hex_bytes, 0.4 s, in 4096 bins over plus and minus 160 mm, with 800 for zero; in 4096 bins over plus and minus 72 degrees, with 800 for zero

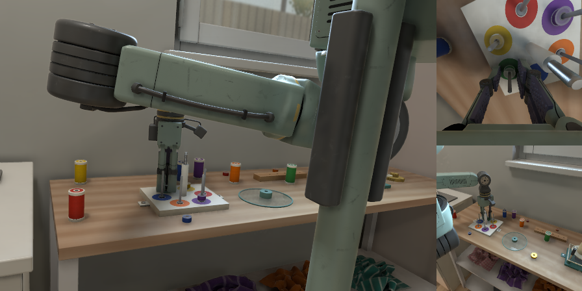R -102 245 791, 0 100 0, 13 0 -99, 29. Base. Camera 280, 2 18 98, 100 -9 0

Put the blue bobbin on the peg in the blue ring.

7EF82B4CD80180080FC1E800800800
